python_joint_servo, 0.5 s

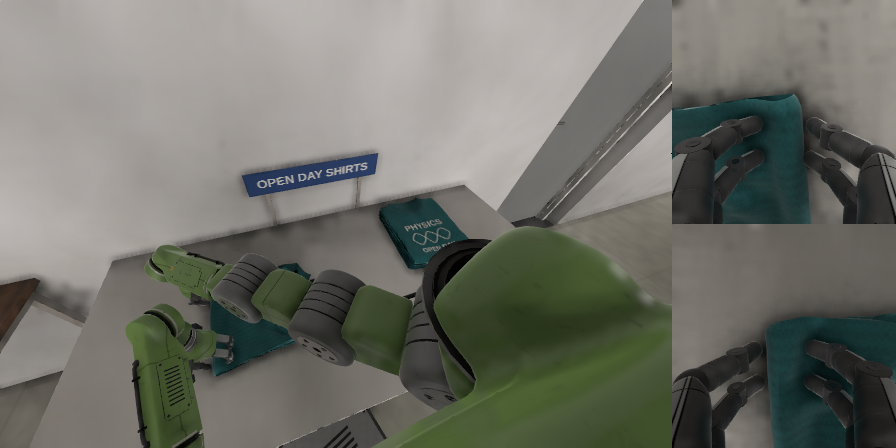R joints -31 65 -2 15 145 90 -68, 634 95 826, 12 -10 -99, -27 -96 7, 40, tips 18 -28 147, 18 28 147, -18 28 147, -18 -28 147. L joints -6 -23 58 73 133 140 25, 435 136 824, -3 -11 -99, 33 94 -11, 40, tips 18 28 146, 18 -28 147, -18 -28 147, -18 28 146. Torso joints 698. Base. Head -34 46. Camera 100 -44 1549, 57 -40 -72, -57 -82 0
right.servo_j([-0.546, 1.140, -0.033, 0.255, 2.523, 1.564, -1.183])
right.gripper.move(0.040)
right.move_thumb(0.018, -0.028, 0.147)
right.move_index(0.018, 0.028, 0.147)
right.move_middle(-0.018, 0.028, 0.147)
right.move_ring(-0.018, -0.028, 0.147)
left.servo_j([-0.100, -0.404, 1.015, 1.275, 2.321, 2.435, 0.429])
left.gripper.move(0.040)
left.move_thumb(0.018, 0.028, 0.146)
left.move_index(0.018, -0.028, 0.147)
left.move_middle(-0.018, -0.028, 0.147)
left.move_ring(-0.018, 0.028, 0.146)
torso.move(0.698)
base.move(0.000, 0.000, 0.000)
head.move(-0.601, 0.799)

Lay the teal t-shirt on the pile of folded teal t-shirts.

right.servo_j([-0.545, 1.200, -0.160, 0.308, 2.531, 1.545, -1.173])
right.gripper.move(0.039)
left.servo_j([-0.099, -0.395, 0.988, 1.276, 2.341, 2.406, 0.448])
torso.move(0.696)
